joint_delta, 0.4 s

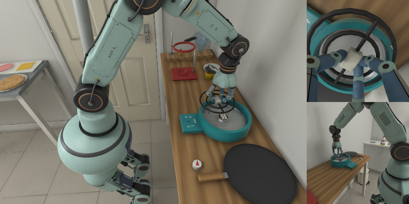R joints -6 23 98 -1 51 2, 488 52 113, 0 0 -100, 100 8 0, 12, tips 0 -29 146, 4 4 146, -5 5 145. Torso joints 268. Base. Camera 207 -500 625, -2 74 -67, 100 -4 -8

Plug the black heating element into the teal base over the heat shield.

R552548458505490495523t500536480i464478460m535478461 B500500500
